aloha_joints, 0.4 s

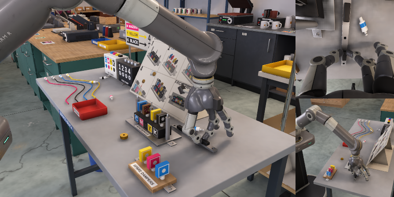R joints -8 47 5 75 -22 65 -29, 726 131 907, 5 2 -100, 91 41 5, 6, tips 0 -16 174, 30 95 177, 0 13 178, -30 95 177. Torso joints 734. Camera 463 -561 1332, 12 92 -37, 99 -14 -2
[-0.138, 0.817, 0.087, 1.307, -0.377, 1.133, -0.499, 0.04, 0.000, -0.016, 0.174, 0.030, 0.095, 0.177, 0.000, 0.013, 0.178, -0.030, 0.095, 0.177, 0.734]

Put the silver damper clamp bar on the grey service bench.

[-0.137, 0.821, 0.088, 1.310, -0.374, 1.124, -0.496, 0.00, 0.000, -0.007, 0.170, 0.030, 0.094, 0.177, 0.000, -0.003, 0.169, -0.030, 0.094, 0.177, 0.734]
